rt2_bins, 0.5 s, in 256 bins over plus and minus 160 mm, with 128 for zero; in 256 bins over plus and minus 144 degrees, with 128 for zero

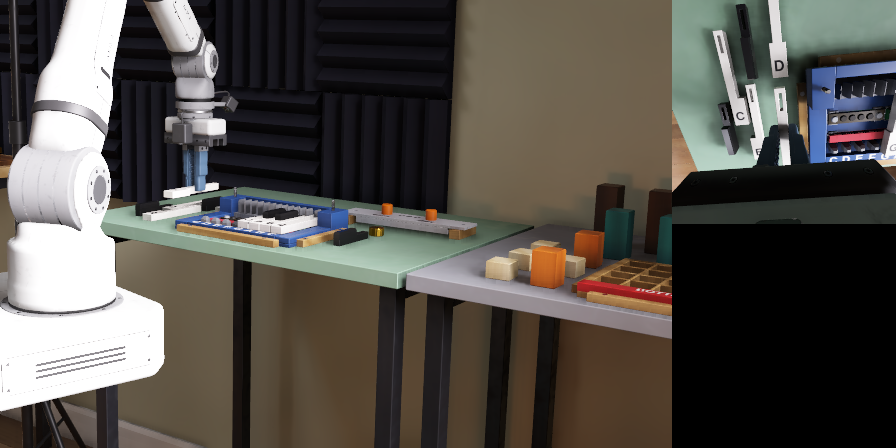R 465 281 845, 0 -1 -100, 25 -97 1, 11. Base. Camera -552 -1255 1119, 65 73 -18, 75 -66 3

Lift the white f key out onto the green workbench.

0 127 134 118 128 128 128 237 128 128 128
